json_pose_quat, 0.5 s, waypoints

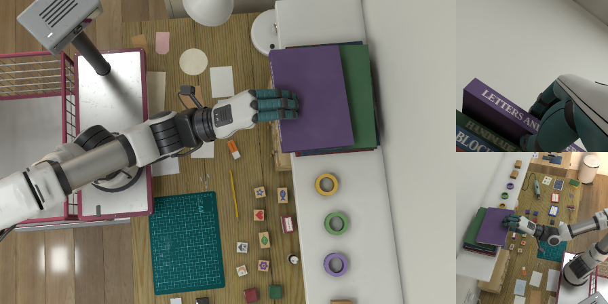R 713 -94 618, 96 5 -28, 28 1 96, 15, tips 15 33 124, 21 62 126, 4 63 125, -12 62 122. Camera 589 -298 1376, 1 16 -99, 100 -8 0
{"arm": {"position": [0.713, -0.094, 0.618], "rotation": [0.414, 0.551, 0.579, 0.435], "gripper": 0.015, "thumb": [0.015, 0.033, 0.124], "index": [0.021, 0.062, 0.126], "middle": [0.004, 0.063, 0.125], "ring": [-0.012, 0.062, 0.122]}}

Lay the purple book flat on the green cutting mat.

{"arm": {"position": [0.705, -0.095, 0.668], "rotation": [0.414, 0.552, 0.578, 0.436], "gripper": 0.000, "thumb": [0.019, 0.064, 0.110], "index": [0.020, 0.042, 0.118], "middle": [0.004, 0.055, 0.122], "ring": [-0.012, 0.056, 0.120]}}
